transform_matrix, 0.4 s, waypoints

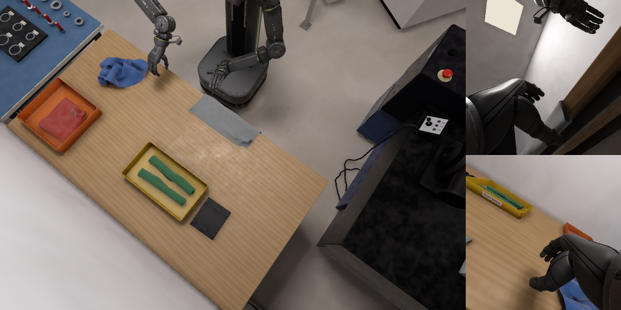R 586 -8 932, 16 19 -97, 98 -14 14, 40, tips 12 13 105, 17 66 105, 3 66 105, -11 66 102, -23 68 92. L 485 191 803, 94 34 -9, -8 -3 -100, 75, tips 12 4 104, 18 -83 105, 3 -83 106, -10 -83 102, -23 -81 89. Base. Camera 1034 676 2095, -24 -16 -96, -55 84 0
right matrix: 0.112 0.980 0.162 0.586 0.972 -0.142 0.187 -0.008 0.207 0.137 -0.969 0.932; gripper: 0.040; thumb: 0.012 0.013 0.105; index: 0.017 0.066 0.105; middle: 0.003 0.066 0.105; ring: -0.011 0.066 0.102; little: -0.023 0.068 0.092
left matrix: 0.341 -0.083 0.936 0.485 -0.940 -0.032 0.340 0.191 0.002 -0.996 -0.089 0.803; gripper: 0.075; thumb: 0.012 0.004 0.104; index: 0.018 -0.083 0.105; middle: 0.003 -0.083 0.106; ring: -0.010 -0.083 0.102; little: -0.023 -0.081 0.089
base: 0.000 0.000 0.000

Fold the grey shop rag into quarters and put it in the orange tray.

right matrix: 0.112 0.980 0.162 0.586 0.972 -0.142 0.187 -0.008 0.206 0.137 -0.969 0.932; thumb: 0.012 0.012 0.105; little: -0.023 0.067 0.092
left matrix: 0.341 -0.083 0.936 0.536 -0.940 -0.032 0.339 0.204 0.002 -0.996 -0.089 0.804; little: -0.024 -0.083 0.088
